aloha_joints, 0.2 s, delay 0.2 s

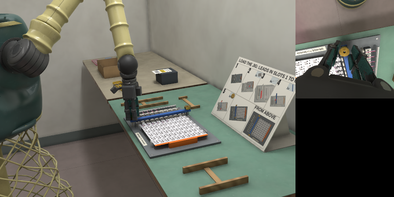R joints 136 1 -43 141 -95 28 -60, 381 -473 69, 1 0 -100, 85 53 0, 34. Torso joints 603. Base. Camera -597 -1501 642, 68 65 -33, 67 -74 -7
[2.366, 0.013, -0.743, 2.462, -1.650, 0.490, -1.051, 0.30, 0.603, 0.000, 0.000, 0.000]

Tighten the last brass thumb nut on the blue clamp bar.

[2.410, 0.062, -0.716, 2.464, -1.670, 0.426, -1.869, 0.30, 0.603, 0.000, 0.000, 0.000]
